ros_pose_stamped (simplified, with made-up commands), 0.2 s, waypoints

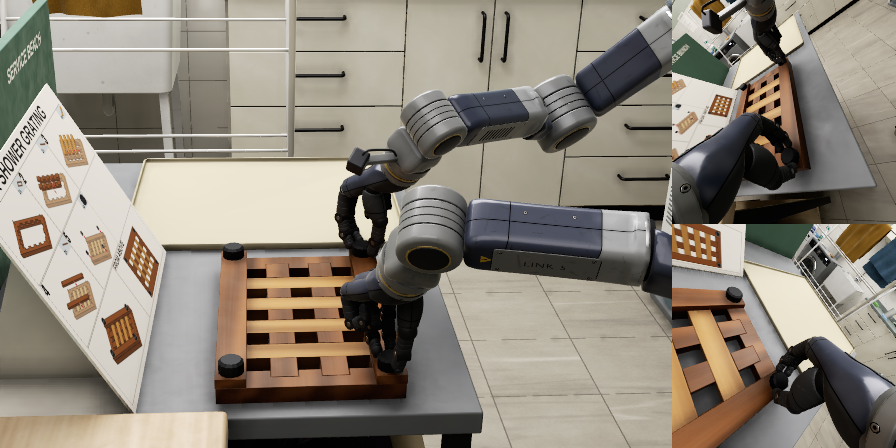R 608 -150 930, 1 0 -100, 55 -83 0, 24, tips 14 27 124, 24 65 125, 6 66 125, -10 42 56, -22 41 51. L 607 155 932, 0 0 -100, -29 96 0, 23, tips 16 -28 124, 24 -66 125, 6 -66 125, -10 -42 56, -22 -42 51. Base. Camera 758 1162 1545, -8 -91 -41, -100 8 2
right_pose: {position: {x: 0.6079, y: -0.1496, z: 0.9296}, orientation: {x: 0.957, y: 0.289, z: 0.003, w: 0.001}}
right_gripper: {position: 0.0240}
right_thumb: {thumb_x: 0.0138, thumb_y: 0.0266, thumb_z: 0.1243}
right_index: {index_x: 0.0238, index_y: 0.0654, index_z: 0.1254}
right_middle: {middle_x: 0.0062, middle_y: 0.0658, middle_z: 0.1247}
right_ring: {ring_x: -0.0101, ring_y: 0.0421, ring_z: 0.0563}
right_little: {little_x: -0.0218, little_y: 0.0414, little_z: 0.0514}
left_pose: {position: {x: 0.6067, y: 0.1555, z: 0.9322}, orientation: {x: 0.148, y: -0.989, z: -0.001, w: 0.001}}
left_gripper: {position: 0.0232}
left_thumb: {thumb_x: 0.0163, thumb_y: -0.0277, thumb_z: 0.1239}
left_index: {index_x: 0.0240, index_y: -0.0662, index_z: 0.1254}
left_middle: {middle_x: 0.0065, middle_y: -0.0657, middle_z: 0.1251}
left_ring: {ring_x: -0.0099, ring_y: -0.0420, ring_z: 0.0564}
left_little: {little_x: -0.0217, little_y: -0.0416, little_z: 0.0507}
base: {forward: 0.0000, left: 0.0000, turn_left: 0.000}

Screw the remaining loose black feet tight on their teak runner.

right_pose: {position: {x: 0.6072, y: -0.1490, z: 0.9296}, orientation: {x: 0.979, y: 0.204, z: -0.001, w: 0.004}}
right_gripper: {position: 0.0271}
right_thumb: {thumb_x: 0.0138, thumb_y: 0.0246, thumb_z: 0.1243}
right_index: {index_x: 0.0238, index_y: 0.0675, index_z: 0.1254}
right_middle: {middle_x: 0.0062, middle_y: 0.0678, middle_z: 0.1247}
right_ring: {ring_x: -0.0096, ring_y: 0.0410, ring_z: 0.0571}
right_little: {little_x: -0.0213, little_y: 0.0406, little_z: 0.0517}
left_pose: {position: {x: 0.6058, y: 0.1551, z: 0.9323}, orientation: {x: 0.065, y: -0.998, z: 0.000, w: 0.002}}
left_gripper: {position: 0.0261}
left_thumb: {thumb_x: 0.0154, thumb_y: -0.0257, thumb_z: 0.1239}
left_index: {index_x: 0.0230, index_y: -0.0682, index_z: 0.1254}
left_middle: {middle_x: 0.0065, middle_y: -0.0677, middle_z: 0.1251}
left_ring: {ring_x: -0.0097, ring_y: -0.0406, ring_z: 0.0566}
left_little: {little_x: -0.0214, little_y: -0.0416, little_z: 0.0506}
base: {forward: 0.0007, left: 0.0002, turn_left: 0.000}
